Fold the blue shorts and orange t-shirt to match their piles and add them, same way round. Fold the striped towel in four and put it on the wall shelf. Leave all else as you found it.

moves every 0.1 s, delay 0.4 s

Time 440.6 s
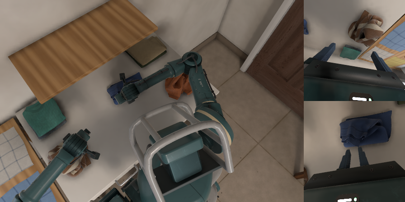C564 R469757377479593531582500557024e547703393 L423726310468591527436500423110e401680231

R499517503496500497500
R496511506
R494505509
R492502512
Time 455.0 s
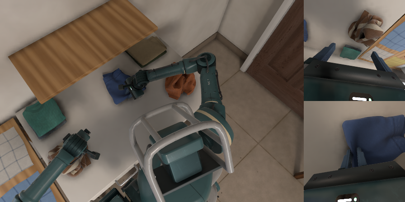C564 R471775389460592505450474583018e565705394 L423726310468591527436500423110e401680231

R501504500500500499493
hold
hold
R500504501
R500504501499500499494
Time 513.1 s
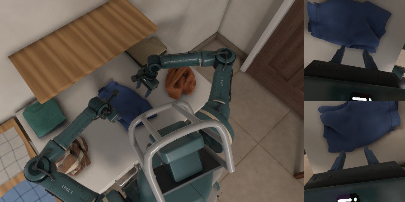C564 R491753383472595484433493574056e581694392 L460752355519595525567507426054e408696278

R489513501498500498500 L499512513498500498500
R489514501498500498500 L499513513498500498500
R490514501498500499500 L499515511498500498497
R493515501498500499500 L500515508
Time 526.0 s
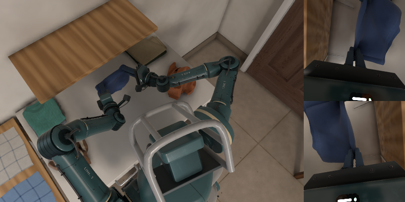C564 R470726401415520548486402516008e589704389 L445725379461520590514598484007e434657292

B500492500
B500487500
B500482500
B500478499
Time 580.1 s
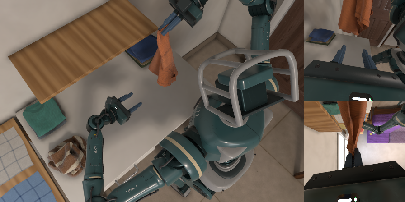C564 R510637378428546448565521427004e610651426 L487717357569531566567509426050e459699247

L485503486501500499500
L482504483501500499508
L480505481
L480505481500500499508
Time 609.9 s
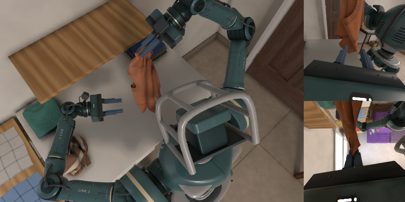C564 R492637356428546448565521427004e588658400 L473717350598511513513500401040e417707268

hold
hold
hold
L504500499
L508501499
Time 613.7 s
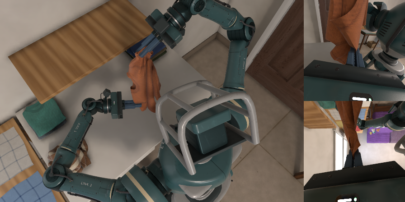C564 R492637356428546448565521427004e588658400 L492719352599510511511500401003e419709273

hold
hold
hold
hold
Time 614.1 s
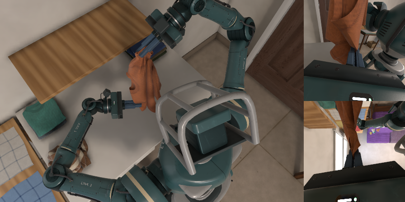C564 R492637356428546448565521427004e588658400 L492719352599510511511500401003e419709273

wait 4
R503501502 L494498495500498502500
R506502505e508502500 L488495491501495503500
R509504508 L481491486501493505500
R511506511499500500500 L477488482501491506500
R512508512 L476486482501490507500
R513510511499499500500 L477485483501491507500
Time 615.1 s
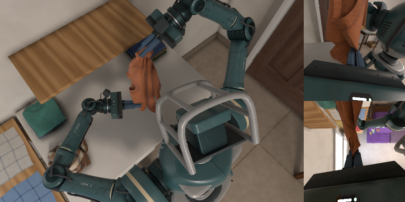C564 R493637356428546448565521427004e589659400 L490719351598512513513500401003e418708269

R513511511 L478484484500492507500
R512513512499500500500 L480483485500492507500
R512513511 L482481486499492507500
R513514512499500500500 L483480487499492508500
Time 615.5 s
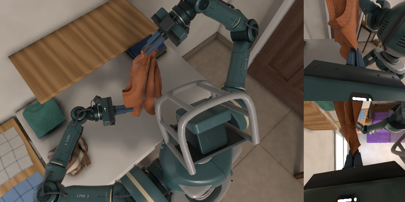C564 R498640361428545448565520427004e595664402 L481713344594521527526504404003e416702253

R514517513499499500500 L484477487499493508500
R515520514498499500500 L485475486498493507500e506485480
R516523515 L486473486498493507500e507484479
R516526514499500500500e523519496 L488471486499493508500
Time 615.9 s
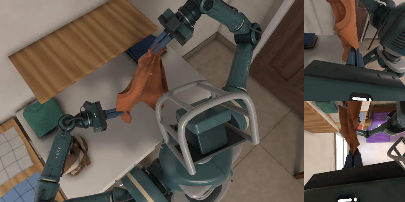C564 R504646365428545447566519427004e601670403 L472706337587531538537507408003e418696240

R514527513498500500500e525518494 L490470487499493507500
R512528512498500501500 L491469489498493507500
R509529509498499500500 L493470492498494507500
R506530506498499500500 L495470495498494506500
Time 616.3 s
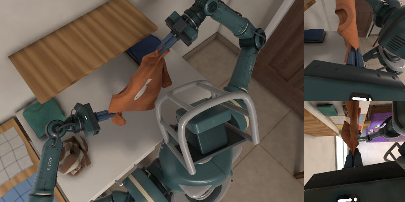C564 R510655372428543446566518427004e610679402 L466694331578542546546510412003e420689232

R503530503497499500500 L498472498498493506500
R501530501497499501500 L501472501498493506500
R499532499497499501500 L504471504498493506500
R498533499496498501500 L506471506498492506500
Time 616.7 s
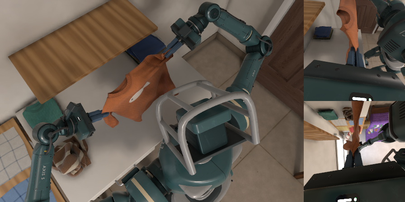C564 R515668376428541444566516427004e618686399 L462681327569551552554513417003e422684230

R497533498495498502500 L508473508498493506500
R497533498495498502500 L509475509498494504500
R497532498496498501500 L510478510499496502500
R495531496497497501500 L511481511500498501500
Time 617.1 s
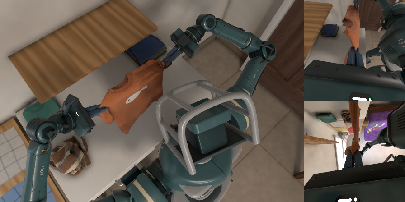C564 R515682376428537441567514427004e623691397 L463669327558559557561516422003e422676234

R492530494497497501500 L512483513
R489529493497497501500 L514484515
R486528490497497500500 L517486518
R484526489497498500500e485503509 L518488520e506483519
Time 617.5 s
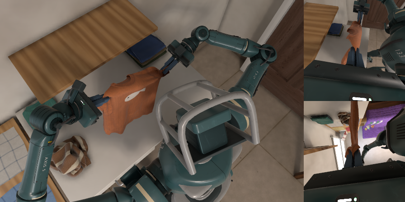C564 R514695375429530436569511428004e624694396 L468659331550563559566517427003e423668242

R486521490497498500500e486502508 L515492517
R490515493 L511494512501500500500
R494509496500499500500 L506497507
hold
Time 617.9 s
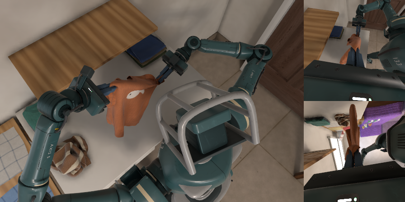C564 R508708371432526432572508431004e619697400 L475653338549564559566517427003e425661250

hold
hold
hold
R501500501500500499540
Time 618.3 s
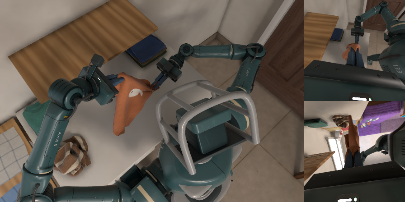C564 R504713368433524430573507432004e616698402 L479651343549564559566518427003e426658254

R501501501500500499540
R501501502500500499537
hold
R501500501
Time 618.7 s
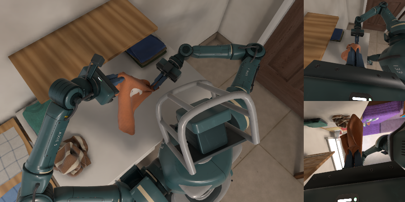C564 R504713368433524430573507432004e616698401 L479651343549564559566518427003e426658254

hold
hold
hold
hold
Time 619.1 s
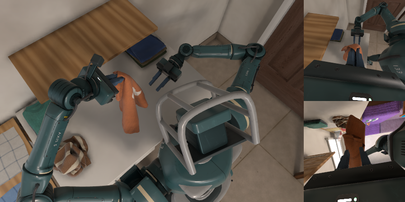C564 R505714369433524430573506432040e616698401 L479651343549563560566518427003e426658253

hold
R501499502500499500500
R502497505499498500503
R504496509498496500500
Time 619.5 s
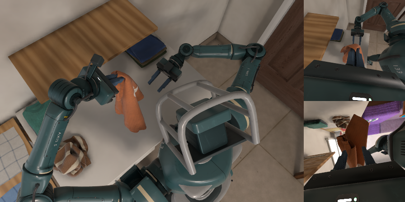C564 R505714369433524430573506432045e616698401 L479651343549563560566518427003e426658253

R505496512498495500500
R505496513498495500500
R505495512498495500500
R504496509499496500500e495503502
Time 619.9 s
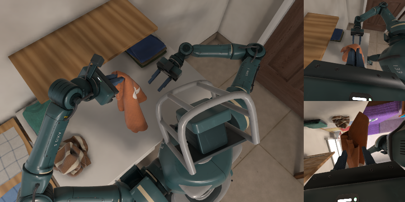C564 R506713370434524428575506434048e616698402 L479651343549563560566518427003e426658253

R503497507499497500500e495505502
R502499504499498500500e497505501
hold
hold
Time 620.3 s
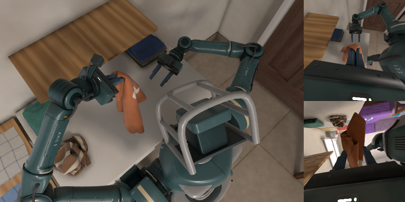C564 R508711376440521423579504439048e614698403 L479651343549563560566518427003e426659253

hold
hold
hold
hold
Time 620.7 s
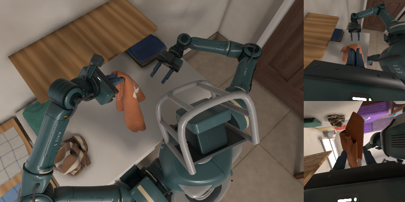C564 R509711377442521421581504441048e613700403 L479651343549563560566518427003e426659254

hold
hold
hold
hold
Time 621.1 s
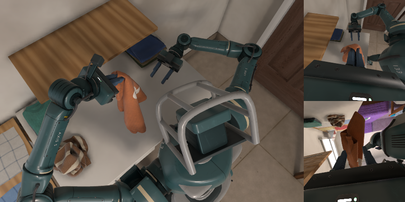C564 R509711377442521421581504441048e613700403 L479651343549563560566518427003e426659254

hold
hold
hold
hold
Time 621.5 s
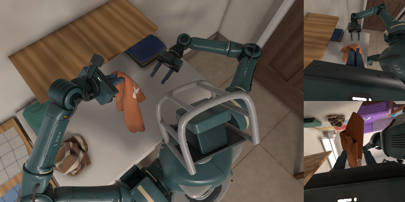C564 R509711377442521421581504441048e613700403 L479651343549563560566518427003e426659254

hold
hold
hold
hold
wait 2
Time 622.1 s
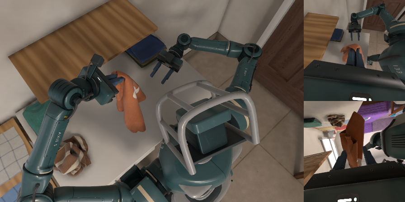C564 R509711377442521421581504441048e613700403 L479651343549563560566518427003e426659253

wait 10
R499500501500499500500 L500500500500502500500
R499500502500498500500 L501501499500505500500
R499500502499497500500 L501502499499508501500
R499500503499496499500 L501503499499510501500
R498500503499495499500 L502503498499511501500
R498500503499495500500 L502503498500512502500
R498500503500495500500 L502503498500512502500
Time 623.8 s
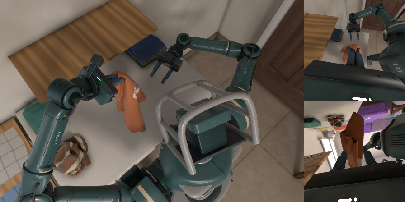C564 R508711377443521420582503443048e612700404 L479651343552564557562518423003e425659255

R499500503500496500500 L503504498499511501500
R499500502499496500500 L502504498499511501500
R499500502499495500497e490506503 L502503498500511501500
R498500502499496499500 L502503498500511501500
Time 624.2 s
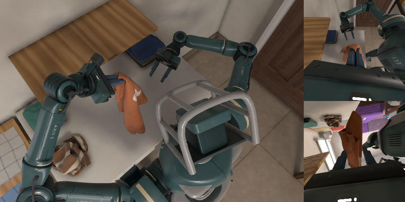C564 R508711379449520416586502449048e607701406 L480652342559566547548518414003e424661260

R499501502499496499500 L502503498499511501500
R500500502500496500500 L502503498499511501500
R500500501500496500500 L502504498499511501500
R499500501499496500500 L501504498500511501500
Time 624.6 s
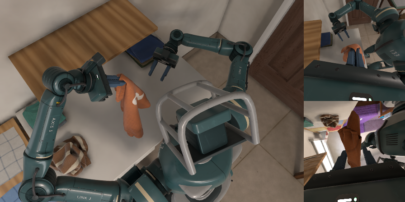C564 R507711380455519413589502455045e603702407 L481654341565567536532518407003e424662265

R500500500499496500500 L502503498500511501500
R500500500499496500500 L502503498499511501500
R501499500499496500500 L502504498499511501500e503499510
R500500500500496500500 L501504498500511501500
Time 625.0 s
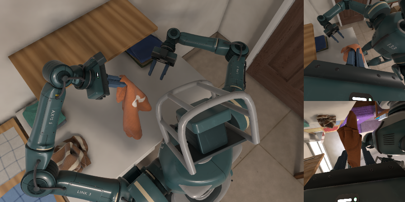C564 R507711380461519410592501460045e599703408 L481655340569568524516518403003e424663270

R500500499500496500500 L501503498500510501500
R500499499499497500500e493506501 L501503497500510501500
R499499498499497500500e492507501 L502504497500511501500
R498500497500496500500e491507501 L502504498499511501500
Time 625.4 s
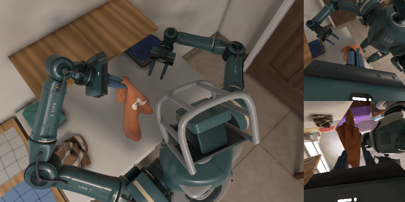C564 R507711380466517407594500466045e596703409 L482657339571569512500517401003e425663275

R498500496500496500497e491506501 L501504498499511501500
R497500496499497500500e491505501 L501504498500511501500
R497499495499497500500e493506500 L502504497500511501500
R496498494500497500500e491507500 L502504497500511501500
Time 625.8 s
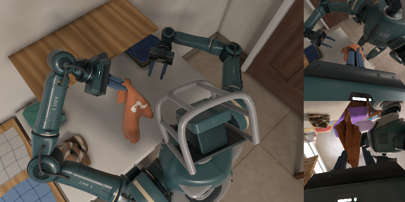C564 R507710380471516406596500471045e593706409 L483659338571570501484517403003e427664280

R496499494500497500500e491507500 L502504497500511501500
R496499494499497500500e491507500 L501504498499511501500
R495499493499497500500e490506500 L501504498499512501500
R495498493500497500500e489506500 L501504497500512501500
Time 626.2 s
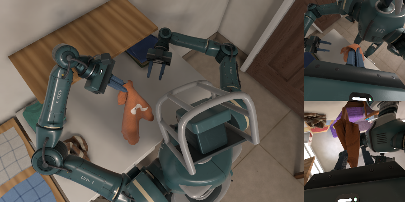C564 R505710378476516404597500476042e589708409 L483660337569572489468516407003e428665285

R495498492500497500500e489506500 L502504497500511501500e505498508
R495499492499497500500e490506499 L502504497500511501500e508485500
R496499492499497500500e490506499 L502504498500511501500e511473492
R497499494500498500500e492507499 L501503498500509501500e513471490
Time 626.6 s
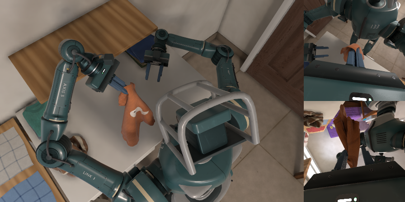C564 R503710375481515403598500481042e585711409 L484662336565573477452515414003e430665290

R497499495500498501500e494506499 L500502498500506501500e512476492
R498499497e496504499 L499501499500503500500
L498500499500501500500
hold
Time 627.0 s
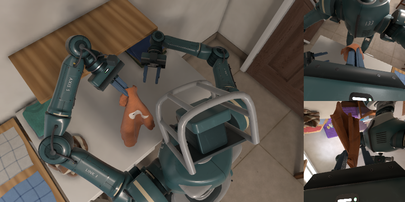C564 R501709372485514402599499485042e581714409 L484664335559573466438514422003e435656288

L499500500
hold
hold
hold
